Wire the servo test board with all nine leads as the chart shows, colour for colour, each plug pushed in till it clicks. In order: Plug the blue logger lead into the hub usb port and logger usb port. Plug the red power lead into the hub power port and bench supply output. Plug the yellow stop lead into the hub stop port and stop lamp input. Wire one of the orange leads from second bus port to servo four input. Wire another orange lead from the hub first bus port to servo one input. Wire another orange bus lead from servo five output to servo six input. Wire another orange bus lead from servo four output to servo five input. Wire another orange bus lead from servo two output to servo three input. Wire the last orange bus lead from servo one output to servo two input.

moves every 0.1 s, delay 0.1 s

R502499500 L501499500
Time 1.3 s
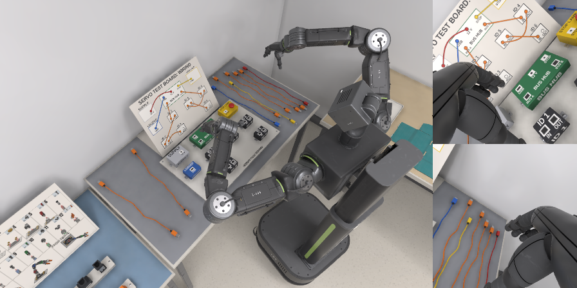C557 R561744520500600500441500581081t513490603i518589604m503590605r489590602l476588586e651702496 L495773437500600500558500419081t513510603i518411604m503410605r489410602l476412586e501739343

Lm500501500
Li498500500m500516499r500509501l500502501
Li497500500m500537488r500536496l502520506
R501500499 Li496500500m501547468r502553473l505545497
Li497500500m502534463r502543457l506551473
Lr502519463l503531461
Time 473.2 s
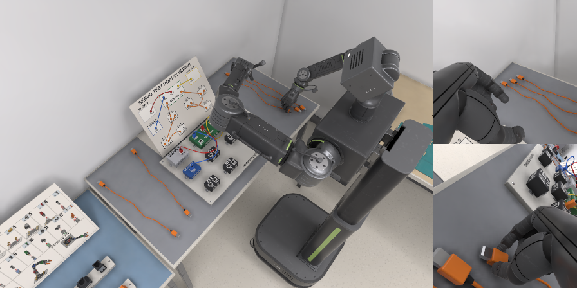C557 R589819511493600506434500425004t511527604i514550606m505537557r492534551l482533546e660728510 L534750503539591515536500407022t512485604i513437605m505464563r492466555l482467550e507693403

Rt506521492m500500498r500500498l500501498
hold
R500495499i498479491m500500498r500501498
R500488499
R499475500e506486502
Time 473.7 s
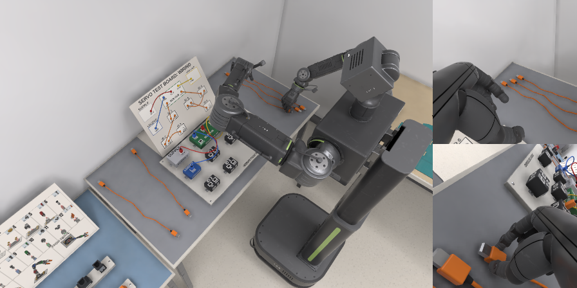C557 R589818511493600506434500425004t514526604i515550606m505537554r492534549l482534544e660727510 L534750503539591515536500407022t512485604i513437605m505464563r492466555l482467550e507693403

R498459500499500501500i504481492m500501499r499501499l500501499e511479502
R497445500499500502500e516474501
R496437500498500502500
R492433498497499503500t499520493r500501499
R487433496496499505500
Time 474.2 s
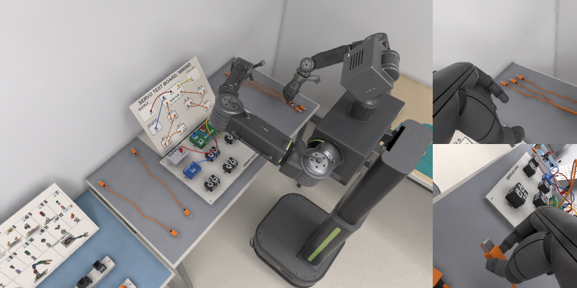C557 R588800511491599505434498425005t518527604i513550606m505538553r491535548l482535543e665719510 L534750503539591515536500407022t512485604i513437605m505464563r492466555l482467550e507693403

R483434495495499507500
R479434494494499508500
R477434493493499508500
R476434492493499509500
R476434492493499509500t498520492i504480491
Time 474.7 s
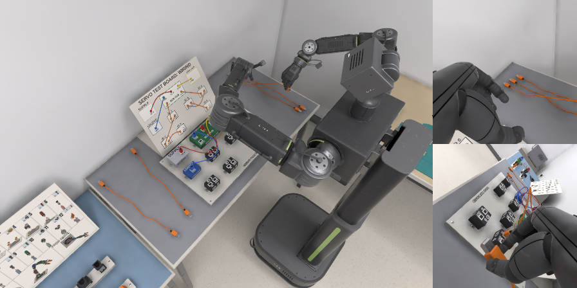C557 R581774510482598498436487424005t517527605i513550606m505538553r491536547l482535543e669713509 L534750503539591515536500407022t512485604i513437605m505464563r492466555l482467550e507693403

R476434491493499509500e493489504
R476435491493499509500e490488505 L501500499
R477436492493499509500 L502502500
R481441493494499508500 L505509503e505503508
R486446494495499508500 L509519509
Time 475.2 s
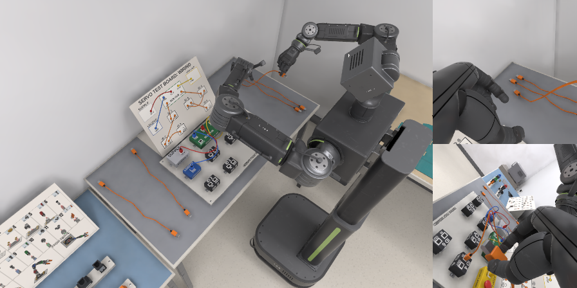C557 R571748507470595489439472426005t515527604i513550606m505538553r491536547l482535543e667709511 L535750503539591515536500407022t512485604i513437605m505464563r492466555l482467550e507693403

R492453495495499507500 L513527513
R497458496496499506500 L514529515
R500462497496499505500 L512524512
R501464497496499504500t499520493 L507515507
R502464497497499505500
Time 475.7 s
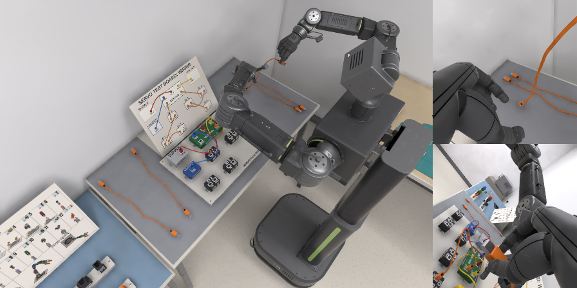C557 R568730506462591483443463427005t515527604i513550606m505538553r491536547l482535543e666706511 L539760509540591515536500407022t512485604i513437605m505464563r492466555l482467550e511699409

R502462497497499505500
R502458497496500505500
R503451497495500506500
R503444497495499507500
R503438497494499508500e495488501
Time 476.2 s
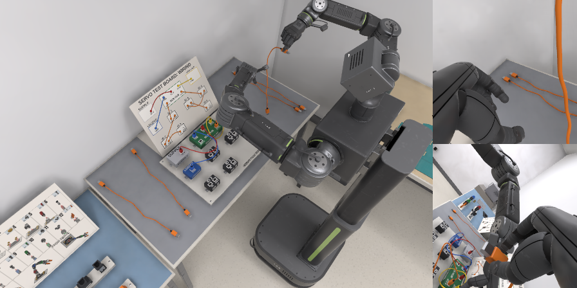C557 R569713505456587478446455429005t512526605i513550605m505538553r491536547l482535543e666704511 L539761509539591515536500407022t512485604i513437605m505464563r492466555l482467550e512700410

R504433496494499509500e492486502
R504431496494499509500e491485502
R504432495494499509500
R503434496494499509500
R503443496494499508500
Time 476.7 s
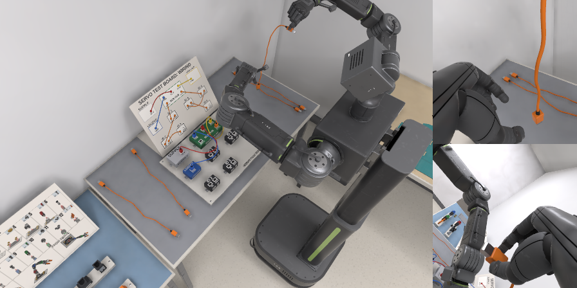C557 R570686504447579471453444432005t512526605i513550605m505538553r491536547l482535543e664699512 L539761509539591515536500407022t512485604i513437605m505464563r492466555l482467550e512700410

R502455497495499506500
R502470497
hold
hold
R500497498500500501500
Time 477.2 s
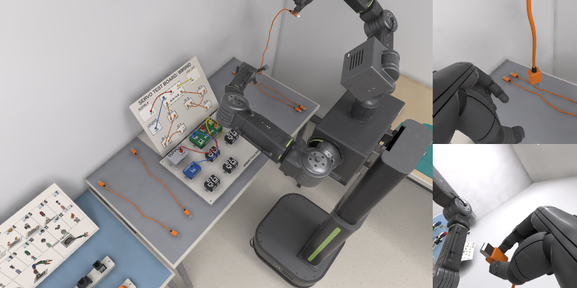C557 R570671503442574466458437435005t512526605i513550605m505538553r491536547l482535543e660695513 L539761509539591515536500407022t512485604i513437605m505464563r492466555l482467550e512700410

hold
R500499498
hold
hold
hold
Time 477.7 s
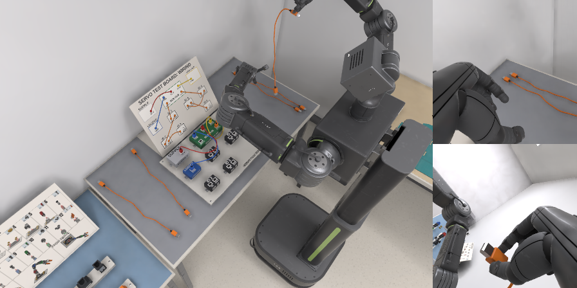C557 R570671503442574466458437435005t512526605i513550605m505538553r491536547l482535543e659695513 L539761509539591515536500407022t512485604i513437605m505464563r492466555l482467550e512700410

R500500497t503521492i503481492 L500499497
hold
hold
Rt507519493i495480491
Rt510517494i493480490
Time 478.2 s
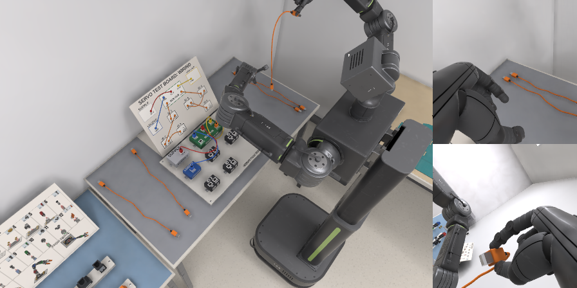C557 R570671503442574466458437435000t507530603i524547605m505538553r491536547l482535543e660695513 L539761509539591515536500407022t512485604i513437605m505464563r492466555l482467550e512700410

Rt513517494
Ri502480491
hold
Rt499521492i502481492
Ri500480491
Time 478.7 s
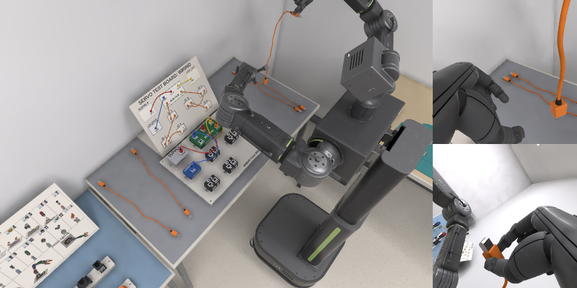C557 R570671503442574466458437435005t519526605i518550606m505538553r491536547l482535543e660695513 L539761509539591515536500407022t512485604i513437605m505464563r492466555l482467550e512700410

Ri497479490
Rt504520492i495478489
Rt506520493i500479491
hold
hold
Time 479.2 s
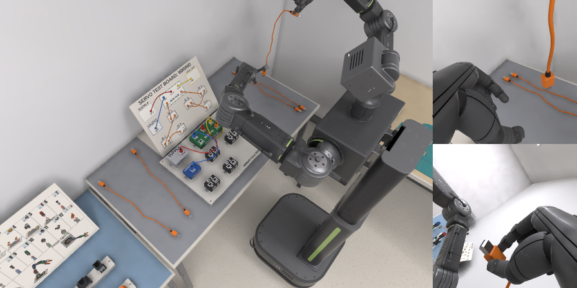C557 R570671503442574466458437435005t516526605i516550606m505538553r491536547l482535543e660695513 L539761509539591515536500407022t512485604i513437605m505464563r492466555l482467550e512700410

hold
hold
hold
hold
Rt500521492
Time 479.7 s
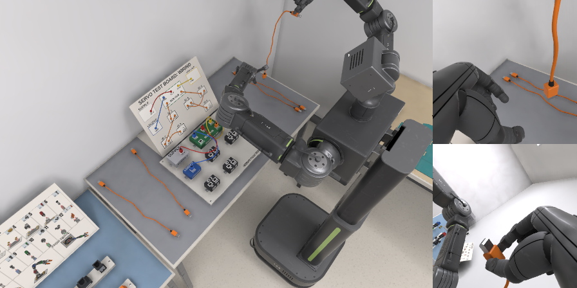C557 R570671503442574466458437435005t518526605i516550606m505538553r491536547l482535543e660695513 L539761509539591515536500407022t512485604i513437605m505464563r492466555l482467550e512700410

hold
hold
hold
hold
hold
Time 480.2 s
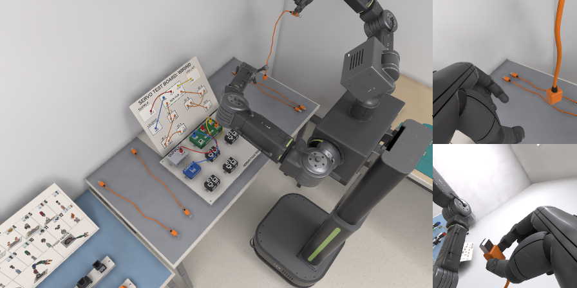C557 R570671503442574466458437435005t517527605i516550606m505538553r491536547l482535543e660695513 L539761509539591515536500407022t512485604i513437605m505464563r492466555l482467550e512700410

hold
hold
hold
hold
hold
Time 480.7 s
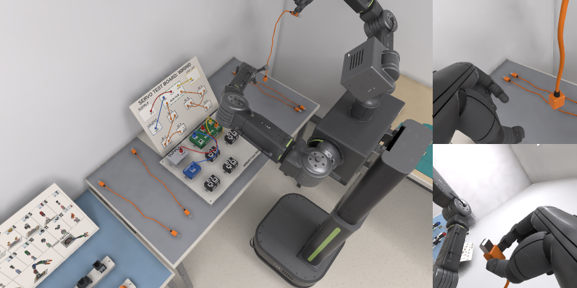C557 R570671503442574466458437435005t517527605i516550606m505538553r491536547l482535543e660695513 L539761509539591515536500407022t512485604i513437605m505464563r492466555l482467550e512700410

hold
hold
Rt500520493
hold
hold
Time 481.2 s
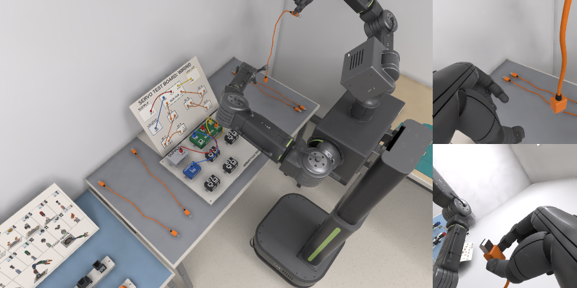C557 R570671503442574466458437435005t516527605i516550606m505538553r491536547l482535543e660695513 L539761509539591515536500407022t512485604i513437605m505464563r492466555l482467550e512700410

hold
hold
hold
hold
hold
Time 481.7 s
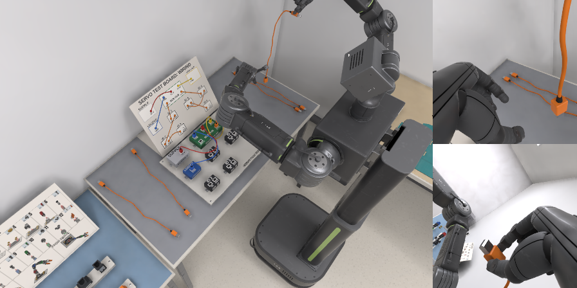C557 R570671503442574466458437435005t516526605i516550606m505538553r491536547l482535543e660695513 L539761509539591515536500407022t512485604i513437605m505464563r492466555l482467550e512700410

hold
hold
hold
hold
hold
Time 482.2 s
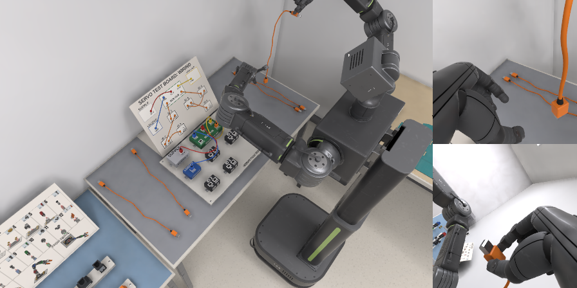C557 R570671503442574466458437435005t516526605i516550606m505538553r491536547l482535543e660695513 L539761509539591515536500407022t512485604i513437605m505464563r492466555l482467550e512700410

hold
hold
hold
hold
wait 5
L505501498500499500500t500499500i500501500
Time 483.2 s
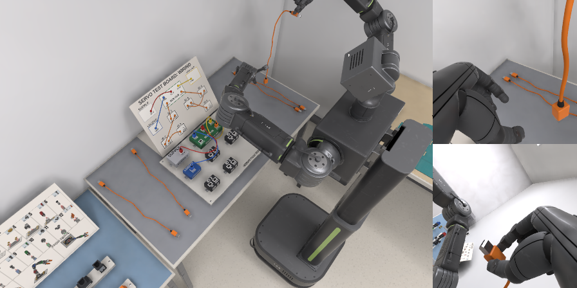C557 R570671503442574466458437435005t515526605i516550606m505538553r491536547l482535543e660695513 L539761509539591515536500407022t512485604i513437605m505464563r492466555l482467550e512700410

L510503497499497499500t500496500i500504500
L519505496499495499500t501486498i501513497m500500498r500500498l500500499
R501499498 L525507496498493498500t500496500i500504500m500499500r499500500l501500500e510494510
L528506498499494498500t500503501i500496501r500500501l500500501
L527505501499495499500m500500501r500500501l500500501
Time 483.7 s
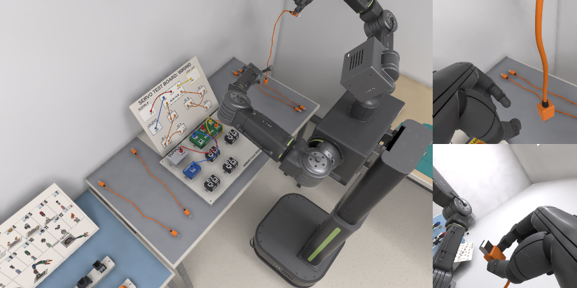C557 R570671503442574466458437435005t515526605i516550606m505538553r491536547l482535543e660695513 L545763508540590516541498409011t513477604i513444605m505463562r491466555l482467550e513699412

L523503504
L520501505
L515500505e507510508
L511499503e504513506
hold
